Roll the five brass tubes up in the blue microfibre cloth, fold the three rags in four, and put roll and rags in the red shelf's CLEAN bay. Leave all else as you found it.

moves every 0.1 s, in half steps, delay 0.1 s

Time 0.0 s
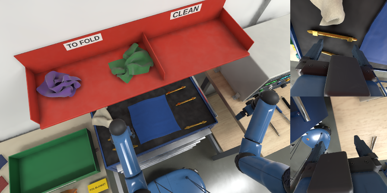C564 R644747338500600500593500538094e614713268 L469747301500600500593500538094e496712230

hold
R494492503504498502500
R486482505509496505500
R479470508515494511500
R473460512521492514500
R469454515525492514500
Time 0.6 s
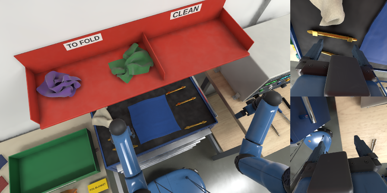C564 R640742339494599509591502541094e614713267 L469747301500600500593500538094e496712230

R469450515526492516500
R467448513524490516500
R467450511524490516500
R467452513524490516500
R467450513524490516500
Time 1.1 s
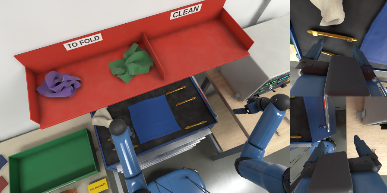C564 R631728343478593531587504550094e614714264 L469747301500600500593500538094e496712230

R465452511524492516500
R461458512524494516500
R459460512526494518500
R457462510526494518500
R457462508526494518500
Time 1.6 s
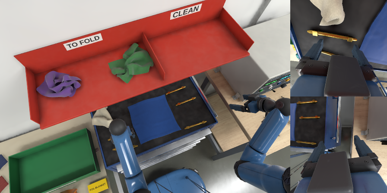C564 R621715346462579549582504557094e613715260 L469747301500600500593500538094e496712230

R457464508526494518500
R459464508524494518500
R459462508524494516500
R457462508526494516500
R457464508526494518500
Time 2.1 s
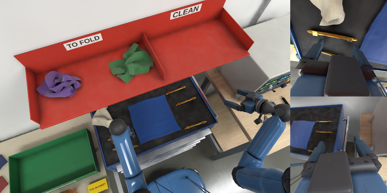C564 R609705349448558562578503562094e609716254 L469747301500600500593500538094e496712230

R458462506526494518500
R458460506526494518500
R462464505521496514500
R470474505517496513500
R482484504511498509500
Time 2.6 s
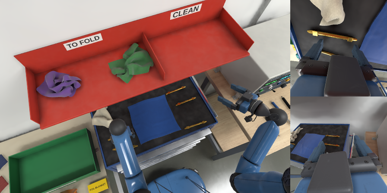C564 R597695350438535570575500566094e606716248 L469747301500600500593500538094e496712230

hold
hold
hold
R500494498 L500494500
R500480498e500482502 L500480500e500482500
R500464500e500464502 L500462500e500464500
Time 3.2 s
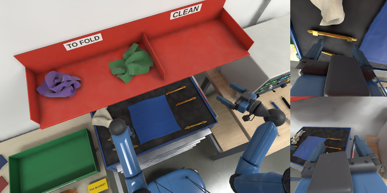C564 R596693351436531571574501567094e605716246 L469746301500600500593500538094e496712230

R500456500e500456502 L500454500e500456500
R500456498e500458502 L500458498e500458500
R500464498e500460498 L500464498e500460498
R500480500e498472496 L500480500e502474498
hold
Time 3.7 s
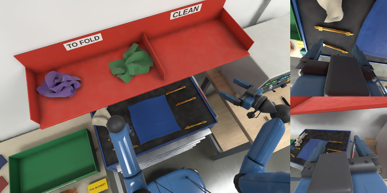C564 R596682351436531571574500567094e605705246 L469735301500600500593500538094e496701230

hold
hold
hold
R500500500500498498460 L500498498500500500460
R498508498499496494460 L502498498500506500460
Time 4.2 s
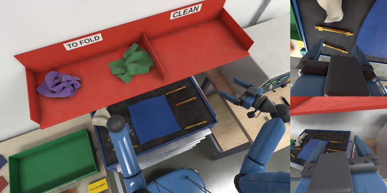C564 R596682351436531571574500567094e605704246 L469735301500600500593500538094e496700230

R492518497497494488460 L502500496500512500460
R488528495494490480460 L500500496500516500500
R484534495494486476464 L499500494500520500460
R484538497494484474500 L501500494500524500469
R484538497494486472500 L501500494500524500500
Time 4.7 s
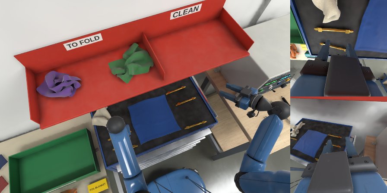C564 R593689350436544563567492574036e606704248 L469735300500600500597500524046e496700229

R486536495494486472500 L501500494500522500500
R485536493492486475500 L499500494500522500500
R486536495492486475500 L499500494500522500500
R486536495494486474500 L501500494500524500500
R486536495494486474500 L502500496500524500500
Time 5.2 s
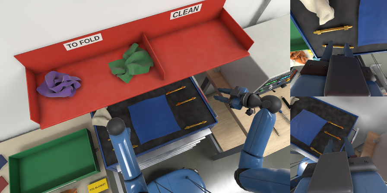C564 R588700349442563551553481583036e607704252 L469735299500600500600500502036e497701228

R486538495492486475500 L501500494500522500500
R488536497494486474500 L501500494500522500500
R488536495494486474500 L501500494500522500500
R488536495492486473500 L499498494500522500500
R488536495492484473500 L499498494500524500500
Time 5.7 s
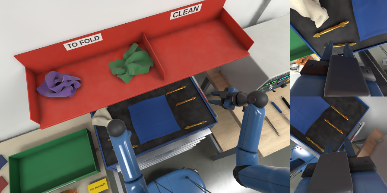C564 R585710348454580539535476590036e606704255 L470735297500600500598500480036e497701226

R488534495494486474500 L501500494500524500500
R488534497494486474500 L501500494500522500500
R488534495494486474500 L499500494500522500500
R488534495494486474500 L499500494500522500500
R488534497494486474500 L501500494500522500500
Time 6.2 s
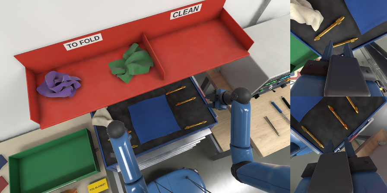C564 R581720347471591528516476596036e604703259 L470735295500600500591500458036e497702225

R490532497494486474500 L501500494500522500500
R490532497492486475500 L501500494500524500500
R488530499492486477500 L501500494500524500500
R482526506494486482500 L501502494500524500500
R479522512493486489500 L499504494500528500500
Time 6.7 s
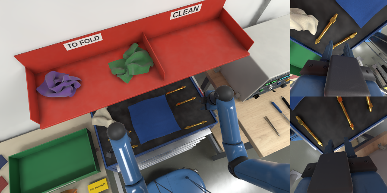C564 R578729346490598519497481598036e601702263 L470735294500600500579500439036e498702223

R477518516493486493500 L499504494500530500500
R476516520493486495500 L501504494500530500500
R476516522494486497500 L501504492500530500500
R476514520494486497500 L501504492500530500500
R476514520494486497500 L501506492500530500500
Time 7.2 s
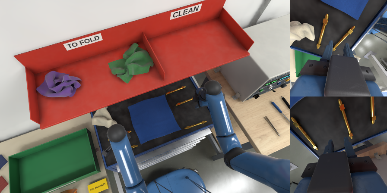C564 R571735352494599511483488598036e597700271 L470737292500600500558500419036e499702222

R476514520494486497500 L501506492500530500500
R476514520493486495500 L501504492500530500500
R476516520493486495500 L501504494500530500500
R476516522492486497500 L501504494500530500500
R476514520492488497500 L501504492500528500500
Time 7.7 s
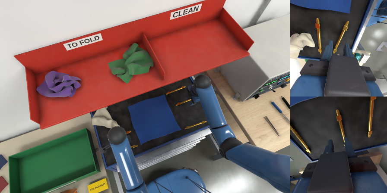C564 R564739357498600504469496595036e593696280 L471738290500600500532500405036e499703220

R479510516496490496500 L501504494500524500500
R485506511498492498500 L502504496500518500500
R493502507
R498500502500498500500 L500498498500502500500
hold
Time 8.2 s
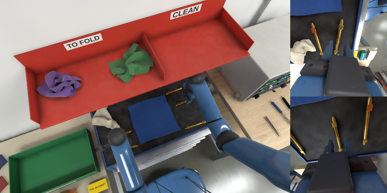C564 R560741361500600500462500592036e589693287 L471739289500600500516500401036e500703218

hold
L500500500
R500502500 L500502500
R500506500 L500506500
R500508498 L500508500
R500508498 L500508500
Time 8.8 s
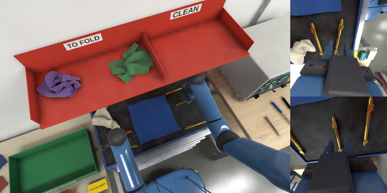C564 R560743361500600500462500592036e589693287 L471740289500600500516500401036e500703218

R500510500 L500510500
R500510500 L500510500
R500510498 L500510500
R500510498 L500510500
R500510500 L500510498
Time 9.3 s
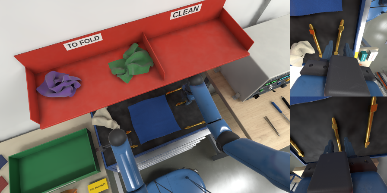C564 R560745361500600500462500592036e589693287 L471743289500600500516500401036e500703217

R500510500 L500510498
R500510500 L500510500
R502510498 L500510500
R500510498 L500510500
R500510500 L500510500
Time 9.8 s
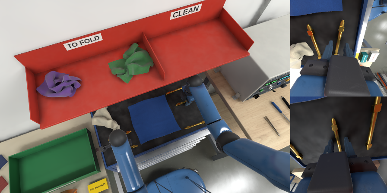C564 R560749360500600500462500592036e589693286 L471746289500600500516500401036e500703217

R500506500 L500508500
R500500500 L500500500
hold
hold
hold
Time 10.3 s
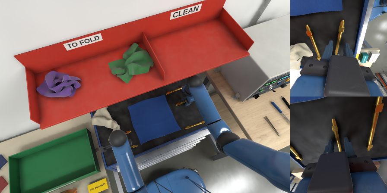C564 R560749360500600500462500592035e589693286 L471747289500600500516500401036e500703217

hold
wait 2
L500504500
R500498500 L500508500
L502508498
R500498500 L502508498
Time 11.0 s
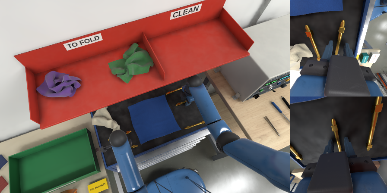C564 R560749360500600500462500592036e589693286 L471748289500600500516500401036e501703217

hold
hold
hold
R500500500500500500464 L500500500500500500464
hold
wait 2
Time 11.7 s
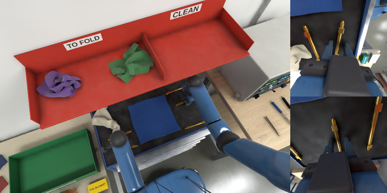C564 R560749361500600500462500592032e589693286 L471749289500600500516500401030e501703216

hold
hold
hold
hold
R491484495 L500494500
R479470490 L498488500
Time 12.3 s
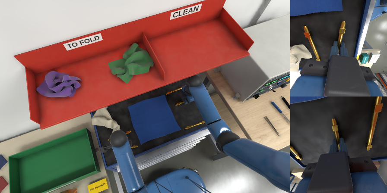C564 R560748360500600500462500592010e589693286 L471749289500600500516500401010e501703216

R460472483 L498486502500498500500
R444480477 L500488502500496500500
R431488472 L500490502500496500500
R425496473500502500500 L500492502500494500500
R423500471 L500494502500494500500
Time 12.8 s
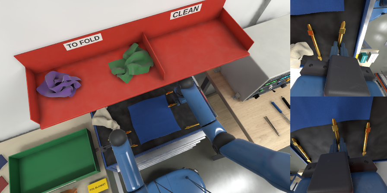C564 R545743355500600500462500592010e584693285 L471746289500600500519500402010e500703217

R423500471 L500494502500494500500
R425498473500502502500 L500494502502494500500
R425500471 L500494502502494500500
R425500471 L500494502500494500500
R425500473500502500500 L502492502500494500500
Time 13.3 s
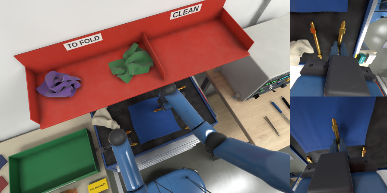C564 R524743347500600500463500593010e575690284 L471744290500600501525501403010e500703218

R427504472 L502492502500494500500
R433510474 L500494504500496500500
R454518482 L500496504500496500500
R473524488 L500496504500496500500
R488516495
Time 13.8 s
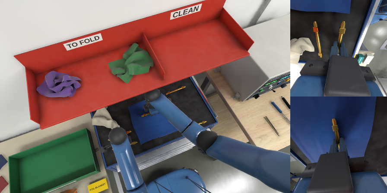C564 R507747340501600500464500593010e565685285 L471743291500600500529500404010e500703219

hold
hold
hold
R500502500
hold
R502502500
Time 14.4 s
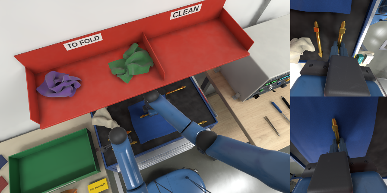C564 R506748340500600500464500593010e564684285 L471742291500600501530500405010e500703219

hold
hold
R500502500500500500520
hold
L500500500
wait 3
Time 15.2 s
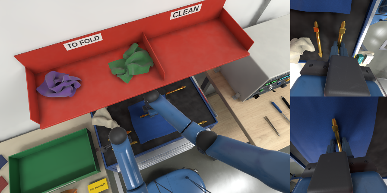C564 R506748340500600500464500593029e564684285 L471743291500600501530500405010e500703219

hold
hold
R502492500 L502500504
R506484501 L505500510500498500500
R517480513 L514498523
R532480523 L525498538500498500500
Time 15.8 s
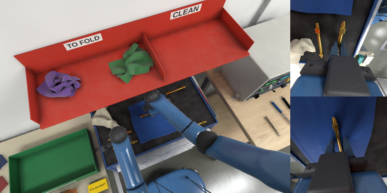C564 R507746340500600500464500593030e565685285 L472743293500600500531500405010e500703220

R549488536 L537500553500496500500
R562496545 L546500562500496500500
R565498550 L550498568500496500500
R565498550 L550498568500494500500
R561498553 L550500564
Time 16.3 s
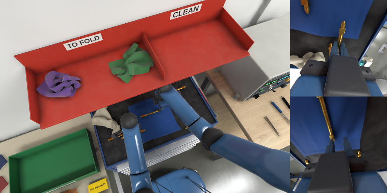C564 R522744352500600500464500593030e571686288 L483743309500600500534500406010e499700231

R557498555 L552500560500498500500
R552500562502498500500 L557500555
R548500566502496500500 L559502555
R548500566 L559504553
R548500564500498500500 L559504553
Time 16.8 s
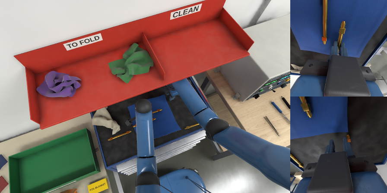C564 R537744369500600500462500593030e576682297 L498744325499600499536499407010e502695245

R539504555500496500500 L550504544
R528506540 L537504533
R514508521 L520506516
R505506506 L506506503
hold
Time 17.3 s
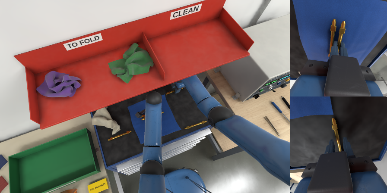C564 R545746380500600500461500592030e578674308 L509745335499600499536499407010e507689255

R498500498 L500500498
hold
hold
R502504500 L500504502
R502510500 L500508502502498500500
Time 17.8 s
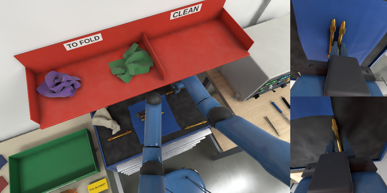C564 R545746380500600500461500592030e577674308 L509746335499600499536500407010e507689255

R502512500 L500510500
R502510500 L500510500
hold
hold
R500500500
hold
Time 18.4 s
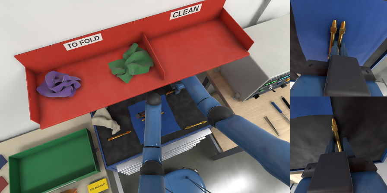C564 R546749380500600500461500592030e577673308 L509748335500600500536501407010e507689255

R500500500500500498470 L500502500500500500515
L500502500500500500505
hold
hold
hold
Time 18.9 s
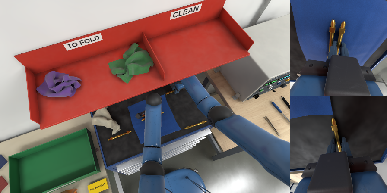C564 R546749380501600500461500592015e577673309 L509748335500600500536501407017e507689255

hold
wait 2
R500492496 L500490498
R501482494 L498480498
R501478494 L498478498
R501480494 L500478498
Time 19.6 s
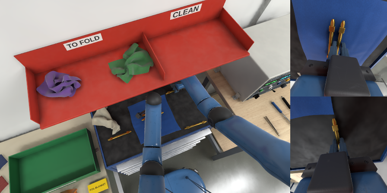C564 R546747379501600500461500592010e578675307 L508746335500600500536500407015e507690255

R500488496
L500496500
hold
hold
R496498482 L485498489500500500510
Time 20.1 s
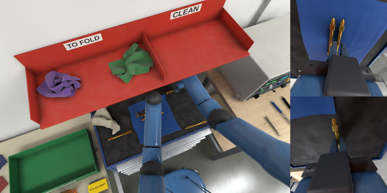C564 R546744379501600500461500592010e578676306 L508743335500600500536501407015e507689255

R490496461 L466498477
R487496439 L449498466
R483496427 L438496459
R481498421 L432496456
R479498424 L432498456
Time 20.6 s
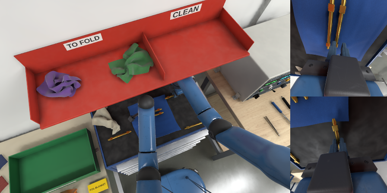C564 R543744367501600501461500592010e579685296 L498743328500600501536501407025e503693248

R472498430 L436500460
R462500437498502500500 L441500465
R451500444 L445500467
R441500447500502502500 L447502469
R437500449500502502500 L447500471
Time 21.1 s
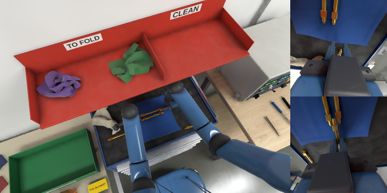C564 R534743348501600500462500592010e579692283 L480743317500600501536501407025e498697240

R437502447 L447500469498498500500
R437500449500502500500 L447500469
R441502451 L449502470
R450504458498502500500 L458506476500500500500
R461506469 L470508483
